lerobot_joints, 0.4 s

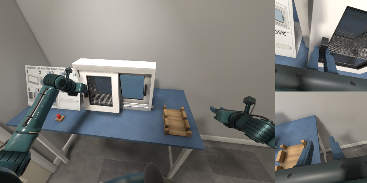R joints 12 69 -27 119 15 -45 61, 525 -352 176, 88 -2 -48, -2 -100 -1, 39. L joints 27 38 -2 97 37 -79 6, 582 396 183, 66 -2 -75, -1 -100 2, 13. Torso joints 434. Base. Head 7 38. Camera 116 10 575, 78 9 -61, 12 -99 0
{"right_j1.pos": 11.8, "right_j2.pos": 68.9, "right_j3.pos": -27.3, "right_j4.pos": 119.4, "right_j5.pos": 15.2, "right_j6.pos": -45.1, "right_j7.pos": 61.0, "right_grip.pos": 35, "left_j1.pos": 26.7, "left_j2.pos": 37.9, "left_j3.pos": -2.3, "left_j4.pos": 96.9, "left_j5.pos": 37.5, "left_j6.pos": -79.0, "left_j7.pos": 6.1, "left_grip.pos": 11, "t1.pos": 434.0, "forward.pos": 0.0, "left.pos": 0.0, "turn_left.pos": 0.0, "pan.pos": 6.8, "tilt.pos": 37.8}

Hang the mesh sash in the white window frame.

{"right_j1.pos": 11.7, "right_j2.pos": 69.0, "right_j3.pos": -27.3, "right_j4.pos": 119.4, "right_j5.pos": 15.1, "right_j6.pos": -45.1, "right_j7.pos": 61.0, "right_grip.pos": 35, "left_j1.pos": 24.3, "left_j2.pos": 36.1, "left_j3.pos": -0.3, "left_j4.pos": 96.8, "left_j5.pos": 35.9, "left_j6.pos": -69.5, "left_j7.pos": 4.8, "left_grip.pos": 0, "t1.pos": 434.2, "forward.pos": 0.0, "left.pos": 0.1, "turn_left.pos": 0.0, "pan.pos": 6.8, "tilt.pos": 37.8}
